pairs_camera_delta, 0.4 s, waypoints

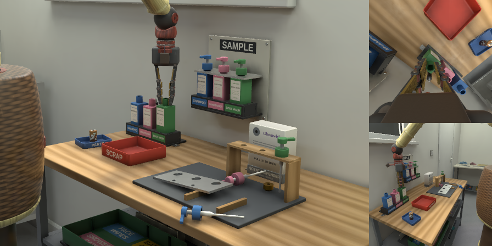R -65 -86 1867, -1 97 24, -100 -3 6, 22. Base. Camera 517, 1 -97 -23

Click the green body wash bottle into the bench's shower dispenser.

position x=-1 y=+17 z=+3 rotation rx=+0.1 ry=+0.0 rz=-0.1 grip=-7 | base forward=+0 left=+0 turn_left=+0.0
